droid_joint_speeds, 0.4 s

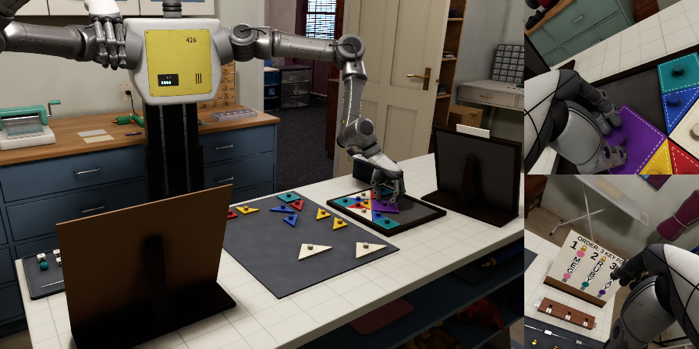R joints 73 71 -29 115 -102 102 -127, 531 -238 1318, 0 0 -100, 100 0 0, 104, tips 9 -10 133, 25 112 135, 7 113 135, -11 113 131. L joints 51 79 -99 99 20 -43 116, 588 539 860, 0 0 -100, -82 -58 0, 25, tips 15 -29 135, 26 -71 136, 7 -70 135, -11 -44 66. Torso joints 823. Base. Camera 1603 -327 1423, -86 37 -35, 39 92 0

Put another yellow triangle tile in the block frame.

[0.00, 0.00, 0.00, 0.00, 0.00, 0.00, 0.00, 0.00, 0.000, 0.000, 0.000, 0.000, 0.000, 0.000, 0.000, 0.000, 0.000, 0.000, 0.000, 0.000, 0.05, 0.09, -0.01, 0.29, -0.09, -0.09, -0.06, 0.77, 0.000, -0.003, 0.000, 0.000, 0.003, 0.000, 0.000, 0.000, 0.000, -0.001, -0.001, 0.007, 0.000, 0.000, 0.000, 0.000]
